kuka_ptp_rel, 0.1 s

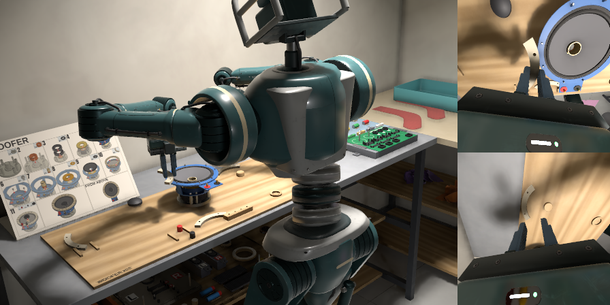R joints 85 33 -88 74 -94 88 -73, 558 -205 156, 0 -1 -100, -91 -41 1, 30. L joints 90 34 -100 103 -92 81 -131, 446 119 142, 1 0 -100, -34 -94 0, 16. Torso joints 447. Base. Camera -864 908 776, 74 -58 -36, -63 -77 -6

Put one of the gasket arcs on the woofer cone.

R: PTP_REL {A1 0.02, A2 -0.02, A3 0.00, A4 0.04, A5 -0.01, A6 0.02, A7 0.05}
L: PTP_REL {A1 0.20, A2 -3.96, A3 0.74, A4 -0.98, A5 0.44, A6 0.63, A7 -1.93}
L: GRIP(0.0)
